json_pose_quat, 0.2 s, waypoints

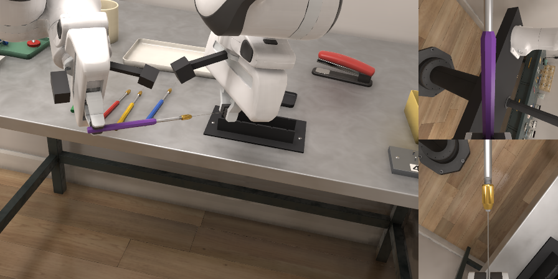R 596 -109 131, -9 12 -99, 78 63 0, 3. L 472 57 135, -63 -51 -58, -45 -36 81, 8. Camera -57 -245 516, 81 20 -56, 29 -95 8
{"right": {"position": [0.596, -0.109, 0.131], "rotation": [0.066, -0.431, -0.899, -0.033], "gripper": 0.003}, "left": {"position": [0.472, 0.057, 0.135], "rotation": [0.414, 0.802, -0.383, -0.197], "gripper": 0.008}}

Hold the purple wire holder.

{"right": {"position": [0.596, -0.110, 0.132], "rotation": [0.067, -0.428, -0.901, -0.036], "gripper": 0.016}, "left": {"rotation": [0.413, 0.802, -0.383, -0.198], "gripper": 0.000}}
